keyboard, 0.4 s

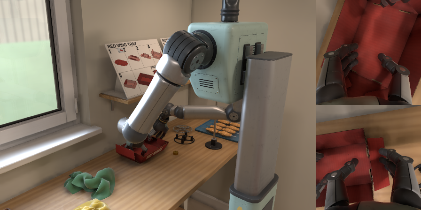R -24 700 1526, -36 87 34, 67 -1 74, 50, tips 0 -34 145, 23 33 147, 0 33 146, -23 49 147. L -115 731 1408, 4 85 52, 92 17 -34, 48, tips 0 33 145, 23 -32 147, 0 -33 147, -23 -33 146. Base. Camera 757, 0 31 95, 100 0 0

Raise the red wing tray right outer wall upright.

R> a15 r4 s19 x3 middle 0 0 1 ring 0 -12 -4 L> z8 thumb 0 1 -1
